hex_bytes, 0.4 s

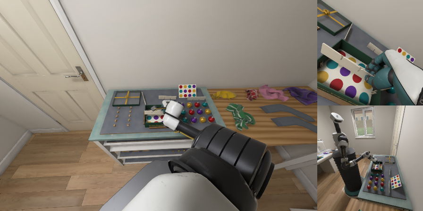R 37 596 462, -10 99 10, -6 -11 99, 0, tips 15 40 123, 23 52 125, 6 52 125, -10 43 56, -22 41 51. Base. Head -42 49. Camera 717, 0 75 66, 100 0 0

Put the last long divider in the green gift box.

7E27E88887E480E7F0FFB80080D8008008008007FA7EF7FB800800800800800800800800800800800
